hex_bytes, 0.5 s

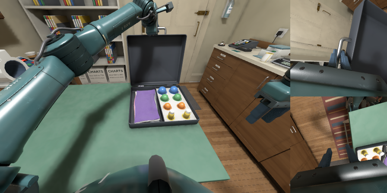R 354 247 187, -1 100 -1, -100 -1 -7, 44. L 65 62 651, 35 39 85, 3 91 -42, 12. Base. Head 6 40. Camera 416, 0 65 76, 100 0 0

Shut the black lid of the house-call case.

80080080080080080099184081776C7E87F87F8EA0800800800800800
